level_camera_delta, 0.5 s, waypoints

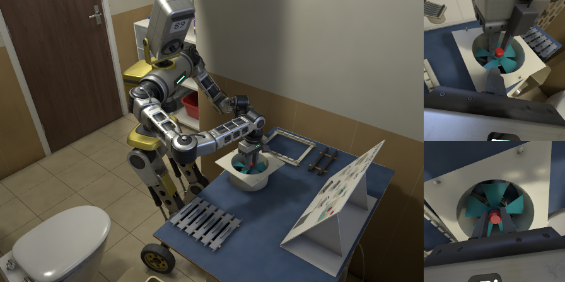R 146 887 1078, -1 100 -1, -78 -2 -63, 27. L 137 866 1172, 10 56 -82, -99 0 -12, 0. Base. Camera 1810, -1 58 81, 100 1 0

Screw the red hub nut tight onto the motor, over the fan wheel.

R504497503501501499515 L500500502501500501522 B500500500
